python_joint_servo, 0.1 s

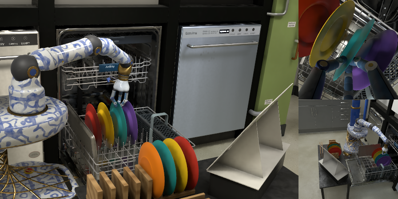R joints -20 76 19 46 -14 64 31, 591 298 466, -12 5 -99, 99 3 -12, 2, tips 0 -12 147, 6 5 146, -6 4 147. Torso joints 239. Base. Camera -204 -1510 1264, 45 82 -36, 89 -46 6
arm.servo_j([-0.343, 1.328, 0.331, 0.807, -0.248, 1.125, 0.534])
arm.gripper.move(0.002)
arm.move_thumb(0.000, -0.012, 0.147)
arm.move_index(0.006, 0.005, 0.146)
arm.move_middle(-0.006, 0.004, 0.147)
torso.move(0.239)
base.move(0.000, 0.000, 0.000)

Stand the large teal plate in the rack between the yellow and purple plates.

arm.servo_j([-0.342, 1.328, 0.331, 0.808, -0.249, 1.125, 0.534])
arm.gripper.move(0.006)
arm.move_thumb(0.000, -0.015, 0.146)
arm.move_index(0.008, 0.007, 0.144)
arm.move_middle(-0.009, 0.007, 0.146)
